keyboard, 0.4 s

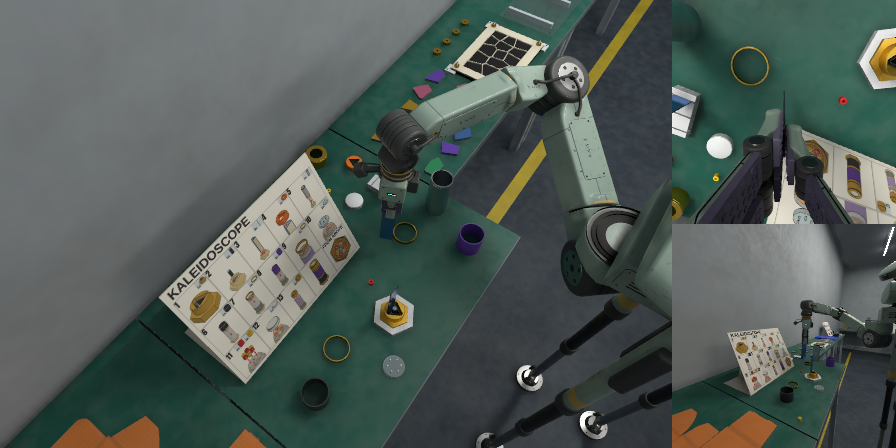R 96 907 591, 0 100 1, -24 1 -97, 1. Base. Camera 1088, -2 85 52, 100 3 0

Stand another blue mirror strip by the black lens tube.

> d33 s91 e34 x1
